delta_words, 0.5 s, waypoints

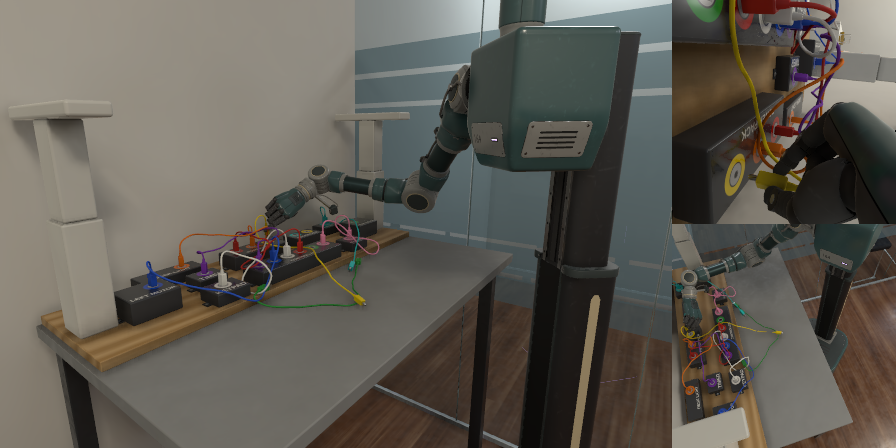R -207 296 1202, -76 64 12, -17 -2 -99, 2, tips 15 35 124, 16 59 126, 7 44 65, -10 42 58, -22 41 52. Base. Camera 402, 0 23 97, 100 1 0

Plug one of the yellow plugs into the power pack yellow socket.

R right 7 down 11 away 2 tipnear 1 tipleft 3 close 2t501507498i501493498m500500500r500500500l501500500 B500499500
